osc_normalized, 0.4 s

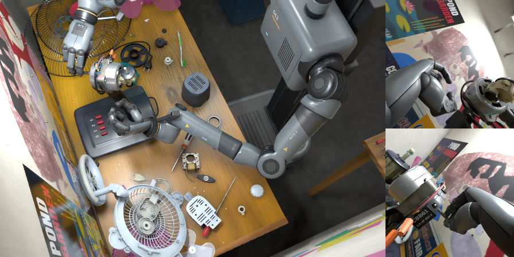R 766 -61 400, 36 37 -86, 46 73 50, 2, tips 16 38 123, 24 56 125, 6 55 125, -14 43 56. L 705 52 338, 45 -74 49, -68 -64 -35, 10, tips 17 -28 108, 25 -64 109, 6 -44 73, -13 -40 65. Base. Camera 675 587 1384, -16 -35 -93, -94 33 4

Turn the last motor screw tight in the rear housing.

[0.000, 0.000, 0.000, 0.000, 0.000, 0.000, 1.00, 0.009, 0.001, -0.001, 0.000, 0.000, 0.000, 0.000, -0.004, -0.008, 0.000, 0.000, 0.000, 0.027, 0.070, -0.083, -0.104, -0.143, -0.174, 0.81, 0.000, 0.000, 0.000, 0.000, 0.000, 0.000, 0.000, 0.000, 0.000, 0.001, -0.001, 0.007, 0.000, 0.000, 0.000]
